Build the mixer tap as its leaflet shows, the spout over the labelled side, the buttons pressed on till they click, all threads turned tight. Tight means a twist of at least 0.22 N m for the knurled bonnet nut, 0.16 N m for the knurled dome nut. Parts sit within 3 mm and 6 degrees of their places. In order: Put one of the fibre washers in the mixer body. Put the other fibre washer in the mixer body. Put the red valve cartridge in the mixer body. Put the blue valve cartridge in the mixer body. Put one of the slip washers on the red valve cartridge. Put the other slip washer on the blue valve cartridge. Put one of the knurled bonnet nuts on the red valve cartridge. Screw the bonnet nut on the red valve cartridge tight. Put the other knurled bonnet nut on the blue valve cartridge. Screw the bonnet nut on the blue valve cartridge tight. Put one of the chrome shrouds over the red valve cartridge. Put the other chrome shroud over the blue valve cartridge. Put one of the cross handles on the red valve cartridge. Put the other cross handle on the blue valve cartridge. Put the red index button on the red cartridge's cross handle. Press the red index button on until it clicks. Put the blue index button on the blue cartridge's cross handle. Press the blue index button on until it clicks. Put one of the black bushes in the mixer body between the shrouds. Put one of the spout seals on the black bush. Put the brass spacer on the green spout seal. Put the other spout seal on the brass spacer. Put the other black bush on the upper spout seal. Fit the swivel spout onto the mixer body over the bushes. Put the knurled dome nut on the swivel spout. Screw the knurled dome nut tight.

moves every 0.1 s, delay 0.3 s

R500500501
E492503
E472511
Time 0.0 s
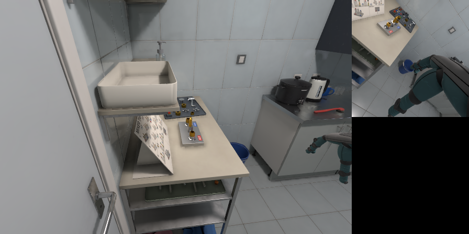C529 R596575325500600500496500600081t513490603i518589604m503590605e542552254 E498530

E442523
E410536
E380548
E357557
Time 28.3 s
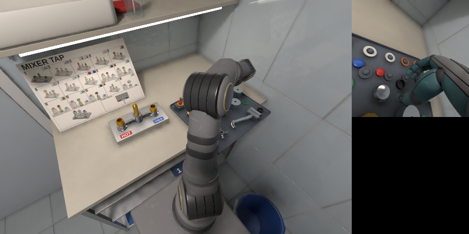C549 R554627405500600499507501600043t512511605i520567605m505567606e513557318 E466550

R494518539501515499500
R496519525501511499500
R499518513e493519513
R500513505e495511507
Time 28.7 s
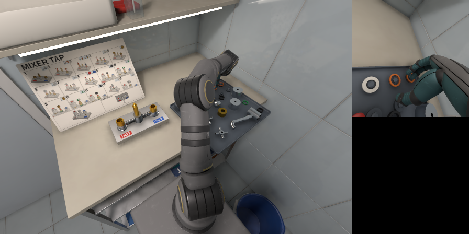C549 R552631424500600499528501596043t512511605i520567605m505567606e509570331 E466550

R500507501500501500500e497505503
R500503500
hold
hold
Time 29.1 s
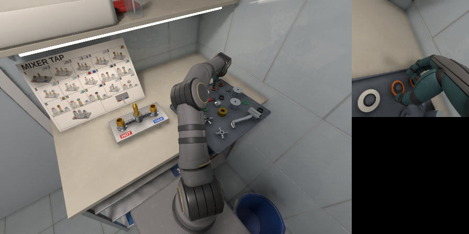C549 R552635427500600500534500594043t512511605i520567605m505567606e507575334 E466550

hold
R500503500
R501506500
R501512500
R501515500
R500515500
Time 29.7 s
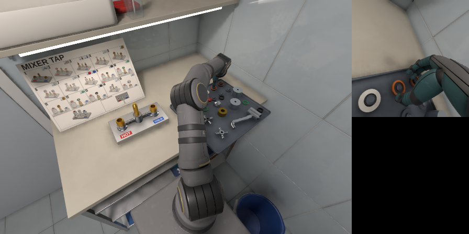C549 R552636427500600500534500594043t512511605i520567605m505567606e507575335 E466550

R500512500
R500508500
hold
hold
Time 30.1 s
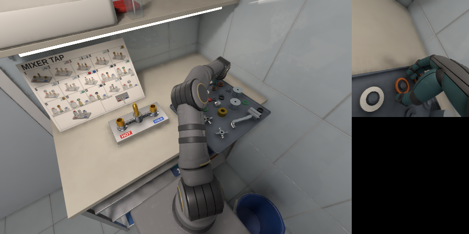C549 R552641427500600500534500594043t512511605i520567605m505567606e508576336 E466550

hold
hold
Rt500505500i500495500m500495500
hold
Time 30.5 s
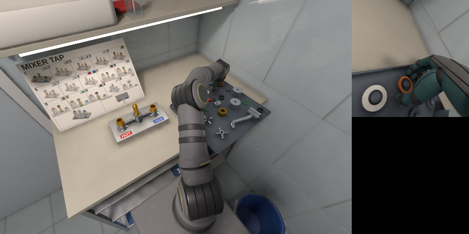C549 R552642427500600500534500594043t512511605i520567605m505567606e508576336 E466550

Rt500505500i500495500m500495500
Rt500505500i500495500m500494500
Rt500505500i500495500m500495500
Rt500505500i500495500m500494500
Rt500500499i500499500m500497500
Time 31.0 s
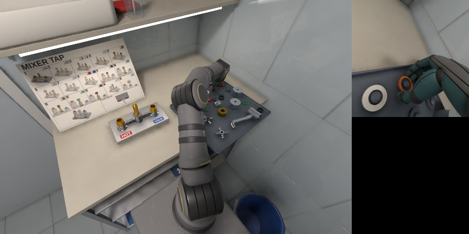C549 R552642427500600500534500594032t513516605i520561605m505561606e508576336 E466550

Rt500505499i500498499m500498499
Rt501508498i500497499m500498498
hold
R500496500t501508499m500497499
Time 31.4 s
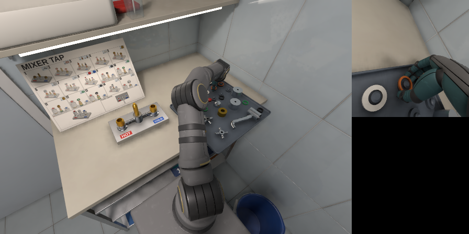C549 R552642427500600500534500594029t512517605i520559605m505558606e508576336 E466550

R500490500
R497481498500499500500i499496499
R493472496500496500500
R483464490500492500500
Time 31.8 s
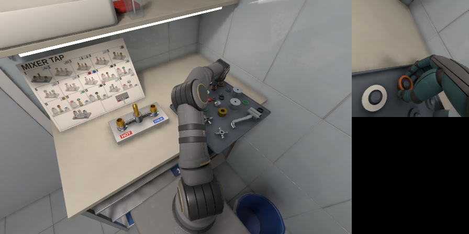C549 R552641427500600500534500594027t513519604i520559605m505558605e508576336 E466550

R472459483500488500500
R461459476500485500500
R453462470500483500500
R448466467500483500500
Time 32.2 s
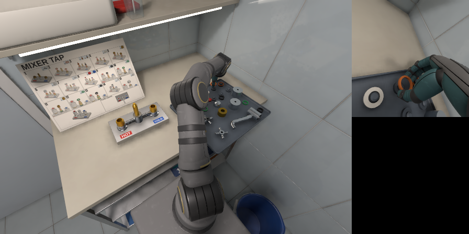C549 R548631425500600500527500596027t513519605i520559605m505558605e506570331 E466550

R445469466500483500500
R443472465499483500500e492472454
R442475465499482500500e496475455
R441477464499482500500e502478455
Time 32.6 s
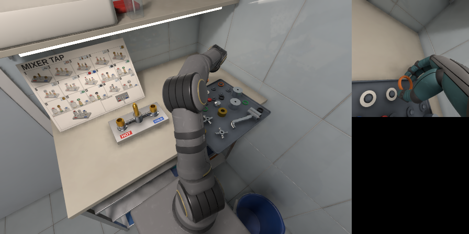C549 R532619415500600501509499600027t513519605i520559605m505558605e502557317 E466550

R441479464499482501500
R441481463499482501500
R441483463499482500500
R440484463499482500500
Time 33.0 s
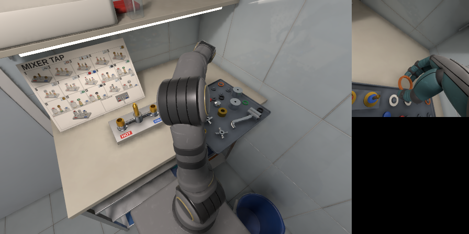C549 R512611403500600501488499599027t513519605i520559605m505558605e502549302 E466550

R440486463500483500500
R440488463500483501500
R440490463500482501500
R439492463499482500500
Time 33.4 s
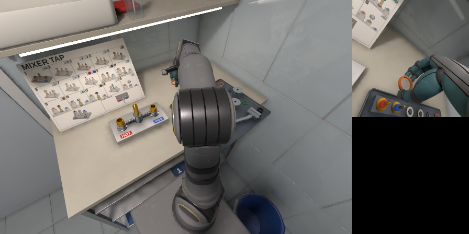C549 R492606391500600500468500595027t513519605i520559605m505558605e510545290 E466550

R439494463499482500500
R439497462499482500500
R439500462500481500500
R440505463500481500500
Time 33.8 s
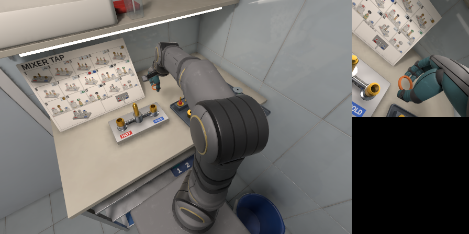C549 R472603379500600501450500587027t513519605i520559605m505558605e516545285 E466550

R441511464500481501500
R447519467499482501500
R455526472499483501500
R468531480500487500500
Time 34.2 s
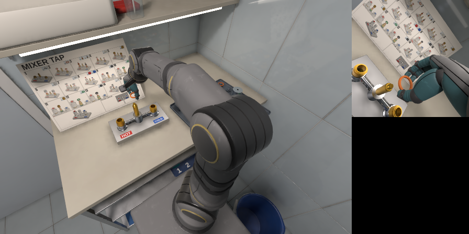C549 R452604366500600501433500574027t513519605i520559605m505558605e515545285 E466550

R480534488500490500500
R490532494
R496526499
R500517501
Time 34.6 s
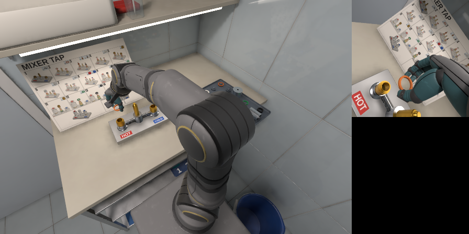C549 R440613359500600501421500562027t513519605i520559605m505558605e510545286 E466550

R501509501
hold
hold
hold
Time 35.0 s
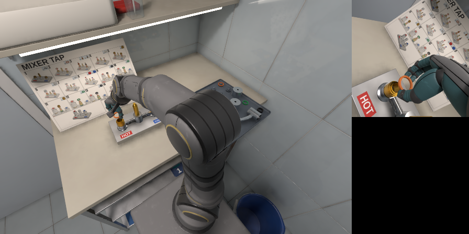C549 R439620358500600500420500560027t513519605i520559605m505558605e507545287 E466550

R500502500
R499506500
R499512500
R500517500t499507498
R500517500
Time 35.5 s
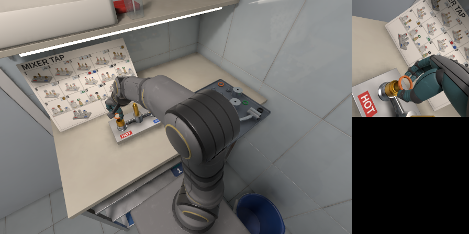C549 R439621358500600500420500560027t513519605i520559605m505558605e506545287 E466550

R501515501
hold
R501504501
Rt501507499
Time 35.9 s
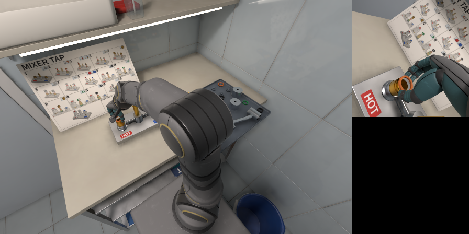C549 R439626358500600500420500560027t512519604i520559605m505558605e504546288 E466550

hold
hold
hold
R501499501
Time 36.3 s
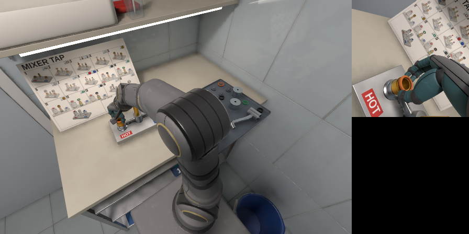C549 R439627358500600500420500560027t512519604i520559605m505558605e504546288 E466550

hold
R500500502
R499500502
R498501501
